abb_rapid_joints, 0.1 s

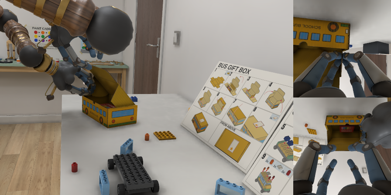R joints 28 67 -91 135 28 -111 45, 598 0 251, 68 0 -74, 52 71 48, 60, tips 0 -40 179, 40 0 179, 0 40 179, -39 0 179. L joints 46 72 -125 128 -6 -87 65, 658 133 108, 86 4 -51, -41 63 -66, 6, tips 0 12 178, 12 0 178, 1 -13 178, -11 0 179. Torso joints 322. Base. Camera 151 -997 371, 57 79 -23, 82 -57 6
T_ROB_R: MoveAbsJ [28.3,67.2,-91.1,134.6,28.0,-110.6,44.8], vmax, fine, tool0;
T_ROB_R: g_MoveTo 59.6;
T_ROB_R: Set_thumb [0.0,-39.6,178.7];
T_ROB_R: Set_index [39.5,0.5,179.1];
T_ROB_R: Set_middle [0.1,39.6,179.2];
T_ROB_R: Set_ring [-39.4,0.0,178.9];
T_ROB_L: MoveAbsJ [45.7,72.0,-125.4,127.8,-6.4,-87.2,64.6], vmax, fine, tool0;
T_ROB_L: g_MoveTo 5.5;
T_ROB_L: Set_thumb [0.0,11.9,178.3];
T_ROB_L: Set_index [12.1,-0.3,178.4];
T_ROB_L: Set_middle [0.9,-13.2,178.3];
T_ROB_L: Set_ring [-10.6,0.2,178.5];
Set_torso [322.1];
Set_base [0.0,0.0,0.0];

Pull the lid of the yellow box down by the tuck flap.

T_ROB_R: MoveAbsJ [28.6,67.4,-91.2,134.6,28.2,-110.0,44.4], vmax, fine, tool0;
T_ROB_R: g_MoveTo 59.5;
T_ROB_R: Set_thumb [0.0,-39.0,178.5];
T_ROB_R: Set_index [39.7,0.5,179.1];
T_ROB_R: Set_middle [0.1,39.9,179.2];
T_ROB_R: Set_ring [-38.7,-0.1,178.7];
T_ROB_L: MoveAbsJ [45.7,71.9,-125.4,127.7,-6.4,-87.1,64.6], vmax, fine, tool0;
T_ROB_L: g_MoveTo 0.0;
T_ROB_L: Set_thumb [0.0,0.9,171.6];
T_ROB_L: Set_index [0.0,6.8,171.4];
T_ROB_L: Set_middle [-3.1,-4.2,173.3];
T_ROB_L: Set_ring [4.7,-0.5,169.2];
